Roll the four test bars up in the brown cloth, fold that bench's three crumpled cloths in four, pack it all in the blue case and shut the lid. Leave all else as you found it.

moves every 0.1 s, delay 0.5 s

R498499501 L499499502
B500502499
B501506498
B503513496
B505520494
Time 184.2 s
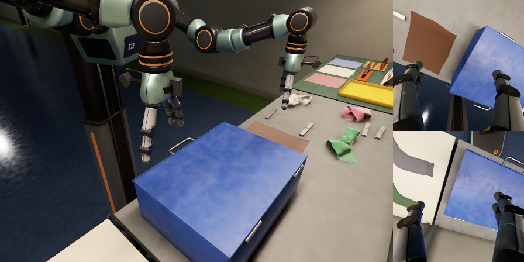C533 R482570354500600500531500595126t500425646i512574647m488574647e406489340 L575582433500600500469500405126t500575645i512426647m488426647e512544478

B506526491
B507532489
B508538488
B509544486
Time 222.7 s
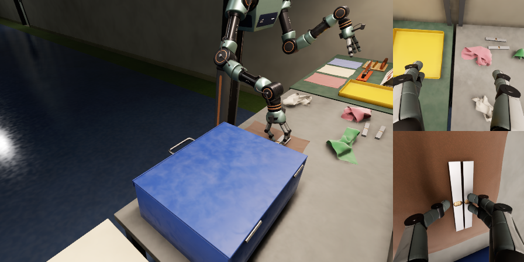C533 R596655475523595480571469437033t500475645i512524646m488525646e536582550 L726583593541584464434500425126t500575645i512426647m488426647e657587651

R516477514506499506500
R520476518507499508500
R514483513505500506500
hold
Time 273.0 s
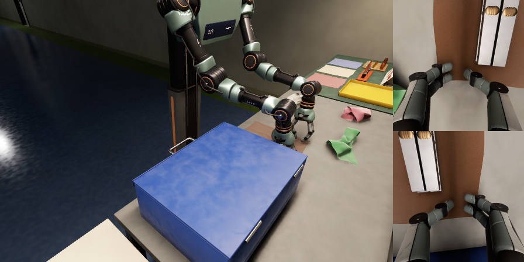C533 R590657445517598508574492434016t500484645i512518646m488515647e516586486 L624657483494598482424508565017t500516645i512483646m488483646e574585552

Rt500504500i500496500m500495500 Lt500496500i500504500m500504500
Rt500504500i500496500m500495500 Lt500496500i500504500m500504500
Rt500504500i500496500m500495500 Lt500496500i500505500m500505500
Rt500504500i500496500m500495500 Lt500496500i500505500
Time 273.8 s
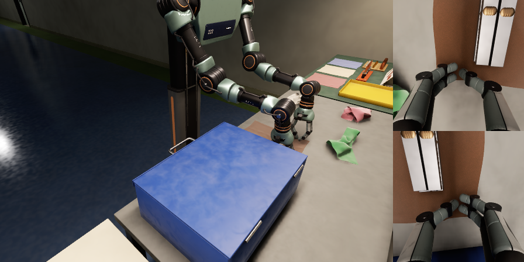C533 R590656445518598508575492434000t500493645i512509646m488506647e515586486 L623657483495598482424508565000t500508645i512491646m488491646e573585552

R498498502t500505498i500497499m500495498 L499496502t500497499i500504499m500503499
R498495502t500511494i500492496m500489495 L499494502t500490495i500509495m500508496
R499492501t500517491i500488494m500485493 L499492500t500484492i500514493m500512494
R500492501t500518490i500487493m500484492 L499493500t500482490i500515492m500513493
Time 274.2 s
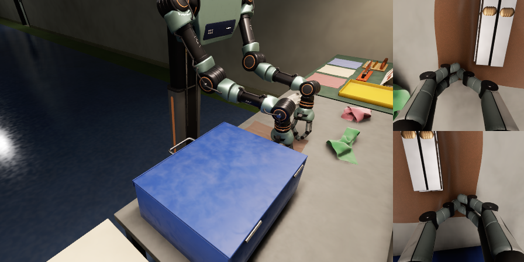C533 R590656445518598508574492434000t500495646i512505647m488504648e515586486 L623656483495598481424508565000t500505646i512495647m488494647e573585552

Li500514493
Lm500512494
Rt500497500i500501500m500502499 Lt500503501i500498500m500499501
hold
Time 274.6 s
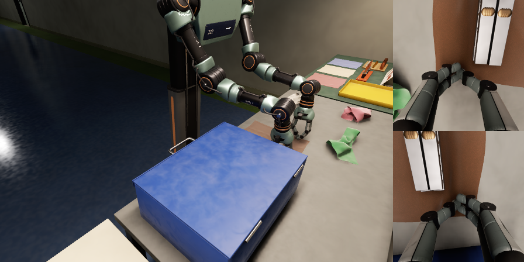C533 R590655445517598508575492434000t500497646i512504647m488503647e515586487 L623655483494598482424508565000t500504646i512497647m488497647e573586552

Ri500501500 Lm500499500
Rt500502499i500498499m500498499 Lt500501500
Rt500502499m500498499
hold
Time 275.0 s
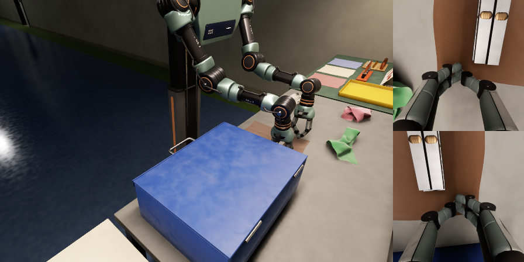C533 R590654446517598508575492434000t500498645i512503646m488502647e515586487 L623654483494598482424508565000t500502645i512498647m488497646e573586552

Ri500499500m500499500 Lt500499499i500501499m500501499
hold
hold
Lt500498499i500502499m500502499
Rt500501500
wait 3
Rt500500499
hold
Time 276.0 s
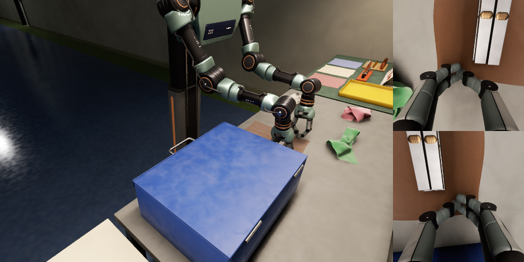C533 R590654446517598508575492434000t500495645i512504647m488504647e515586487 L623654483494598482424508565000t500504645i512496646m488496646e573586552

Rt500501500
Rm500499499
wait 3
Rm500499500
hold
Rt500500499
Ri500500499m500499500
Rt500498500i500502500m500502500 Lt500501500i500499500m500499500
R500499499t500486502i500515502m500514502 L501499500t500514502i500487502m500487502
R502499498t500474502i500522502m500526501 L502499499t500525501i500477501m500477501
R502499498t500470500i500526500m500530500 L502498498t500528501i500473501m500473501
R501499499t500477498i500524498m500524498 L501499498t500525499i500475499m500475499
R500499500t500487498 Lt500515499i500483499m500483499
Ri500510499m500507499
L500498501
hold
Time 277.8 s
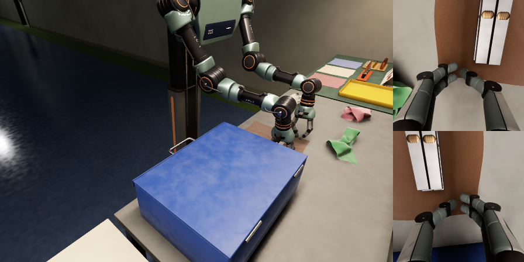C533 R591654445517598508575492434024t500478647i512519648m488520648e516585486 L624654483494598482424508565021t500521647i512482648m488482647e574585552

hold
hold
R499500501 L499500502
R498501501 L499501503
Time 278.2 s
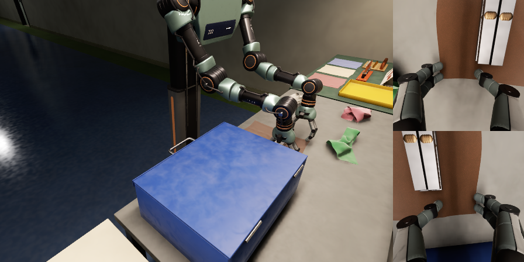C533 R591654445517598508575492434060t500461645i512538646m488538647e516585486 L624654482494598482424508565061t500540646i512462647m488462647e574585551

R497502501501500500500 L498502503500500501500
R497502500 L498503503
R497502500 L499503502500500501500
R497503500501500500500 L499502502
R497503500 L499501502500500501500
R498502500 L498502503
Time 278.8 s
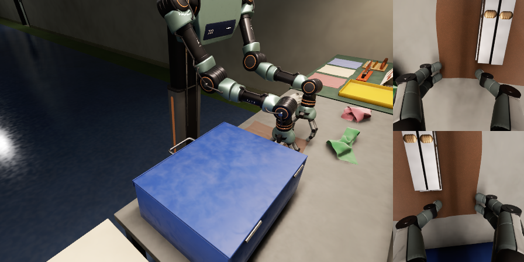C533 R591654445517598508575492434061t500460645i512539646m488539647e516585485 L624654483494598482424508565062t500540646i512461647m488461646e574585552

hold
hold
hold
Rt500499501
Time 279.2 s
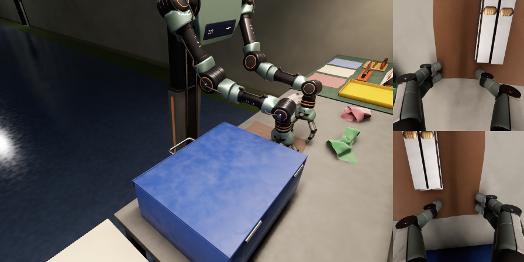C533 R590656445517598510575494434061t500460645i512539646m488539647e515585484 L624656484493598482424506565062t500540646i512461647m488461646e575585552

R498500501500500500500
hold
Rt500504500i500496500m500496500 Lt500496500i500504500m500504500
Rt500505500i500495500m500495500 L499500501t500495500i500505500m500505500
Rt500505500m500495500 Li500505500m500505500
Rt500505500i500495500m500495500 L499500501t500495500i500505500m500505500
